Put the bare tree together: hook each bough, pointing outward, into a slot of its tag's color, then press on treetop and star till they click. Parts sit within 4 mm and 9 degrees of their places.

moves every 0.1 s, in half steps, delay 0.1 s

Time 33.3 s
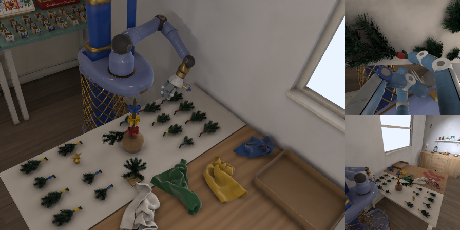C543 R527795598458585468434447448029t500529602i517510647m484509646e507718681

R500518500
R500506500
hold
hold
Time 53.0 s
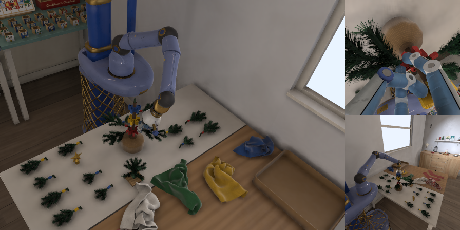C543 R495770502461592510412460524016t500529602i510502648m490502648e516679570

R500500500
hold
Ri508504500m493504500
Rt500500501i509505500m491505500
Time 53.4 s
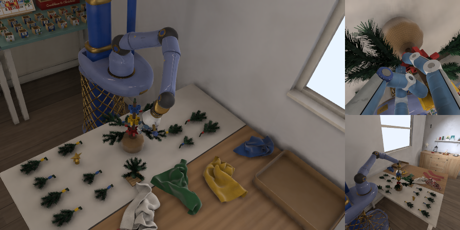C543 R495770502461592510412460524016t500529602i510502648m490502648e516679570

Rm491505500
Ri507505500m492505500
Rt500500499i501503500m498503500
Rt500499498i499502499m501502500
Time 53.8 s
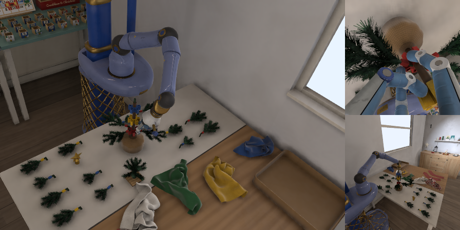C543 R495770502461592510412460524029t500528603i518507648m482507647e516679570

Ri497501499
Rm502501499
hold
Rt500501501
hold
Rt500501501
Rt500500501
R500496500
R504484498502500507500
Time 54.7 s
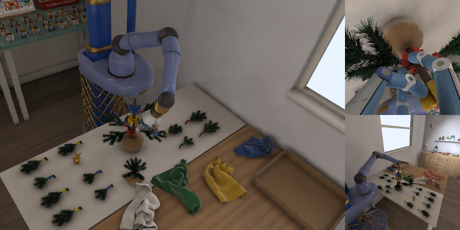C543 R495770502461592510412460524029t500529602i517509647m483509646e516679570

R511470496504500514500
R525460492504500514500
R539452491502498507500
R556456502502492501500
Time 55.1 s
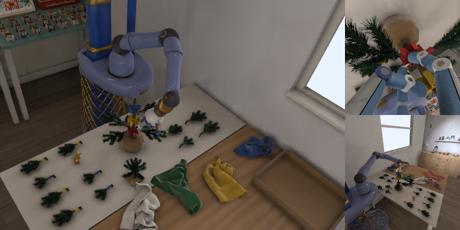C543 R499763501454588512415453523029t500528603i517509647m483509646e518681570

R571468518501486498500
R587488539500474497500
R600506555498464496500
R605522565498460496500
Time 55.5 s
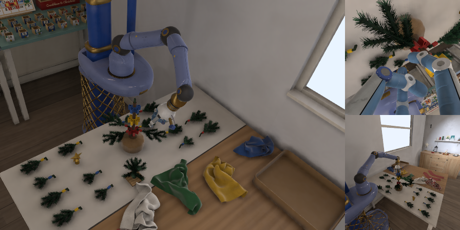C543 R512758505454589507412454514029t500528603i517509647m483509646e520679576

R605534562498458496500
R601544557498456499500
R602550552498456499500
R604554551499456502500
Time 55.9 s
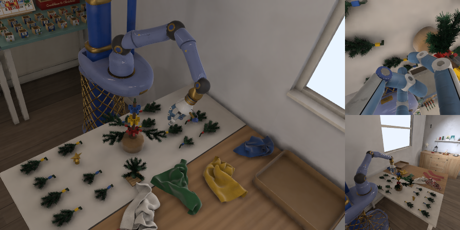C543 R537766519456589490412455483028t500528603i517509647m483509646e528681592

R603554548497456503500
R603554545497458503500
R602554544497458503500
R599554541498458506500
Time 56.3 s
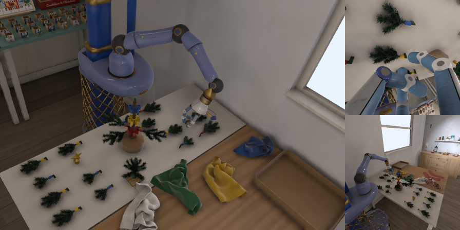C543 R557776527459588477421453460029t500528603i517509647m483509646e533689598

R591550538496462507500
R572540529496470505500
R548526517497480503500
R525512508499490502500
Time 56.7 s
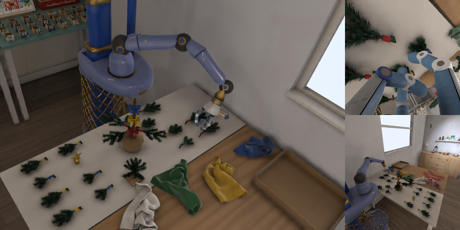C543 R576786535462585464437448442028t500528603i517509647m483509646e539702602

hold
hold
hold
R507520504500498500500
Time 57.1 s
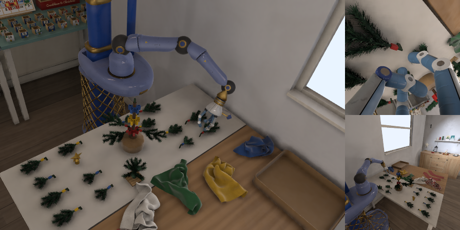C543 R579788536463585462440447440029t500528603i517509647m483509646e539705602

R513542506
R512552505
R504546501
R500528500
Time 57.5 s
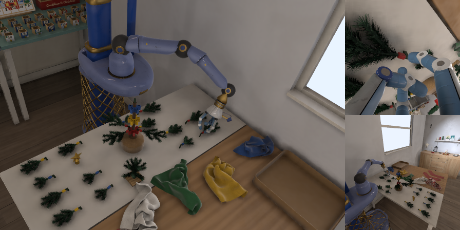C543 R581796537463585462441447439029t500528603i517509647m483509646e540713600

R498510499
hold
hold
Ri492495500m508495501
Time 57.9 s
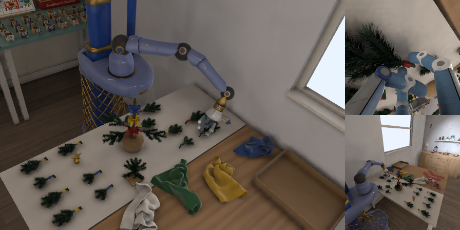C543 R581798536463585462441447439028t500528603i517509647m483509646e540714600

Ri491495500m509495501
Ri492495500m509495500
Ri494497499
Ri491496497m509496496
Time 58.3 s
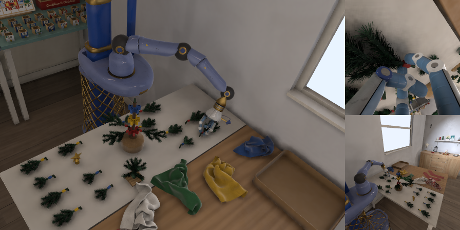C543 R581798536463585462441447439019t500528603i511506648m489506649e540714600

Ri488495495m512494494
Ri486494493m515494491
Rt500500499i484494492m518493490
Ri482495490m520495489
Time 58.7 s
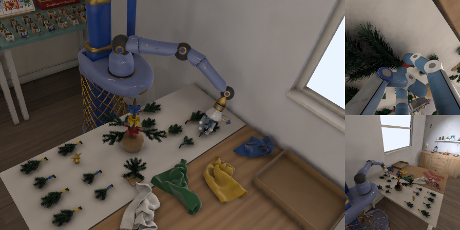C543 R581798536463585462441447439017t500528603i510504648m490504648e540714600

Ri481497489m521496488
hold
hold
R500486500
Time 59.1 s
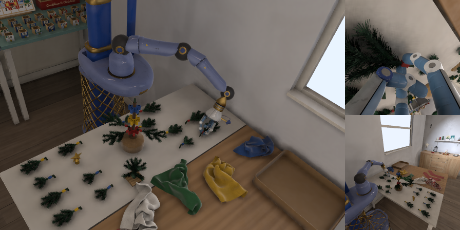C543 R581798536463585462441447439016t500528602i510503647m490503647e540714600

R498468499
R488446495499508492500
R472432487500520482500
R444424474502542470500e472392508
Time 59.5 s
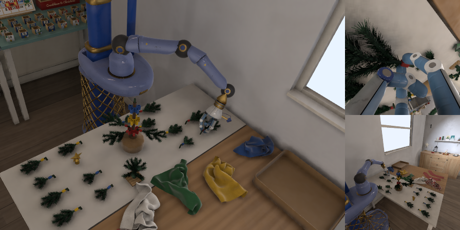C543 R580792536464585462439448440016t500528602i510503647m491503647e540708601

R420424461504560459500e459380496
R408430454506570455500e448386477
R404438453511574459500e443402459
R401444450516578466500e443422447
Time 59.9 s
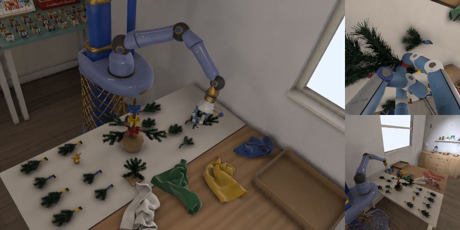C543 R563776528480595478406475476016t500528602i510502647m491503647e528679598

R401448450519578471500e445442441
R399448446524580478500
R396448444526580485500
R395448438528578495500
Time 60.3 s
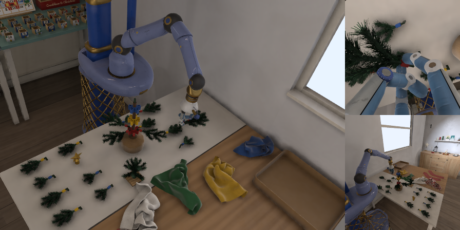C543 R545766519492600497403493523016t500528602i510502647m491503647e520670589

R395450435527574502500
R395458429525570508500
R394466427522564514500
R395476422521558518500
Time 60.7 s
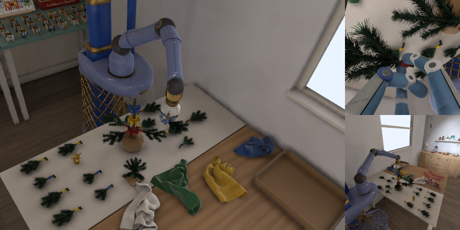C543 R522756507498598519429485569016t500528602i510502647m491503647e511671572

R395486419517552520500
R400500426513544522500
R405512438509540521500
R426524467506528515500
